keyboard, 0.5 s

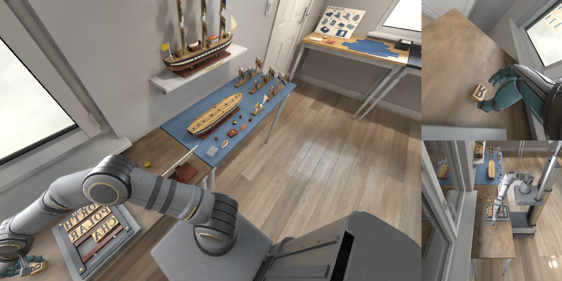R -573 638 26, 0 100 1, -91 0 -42, 47, tips 13 10 104, 18 69 105, 3 69 105. Base. Head -48 50. Camera 696, 0 76 65, 100 0 0

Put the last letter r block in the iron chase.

> a1 s1 q1
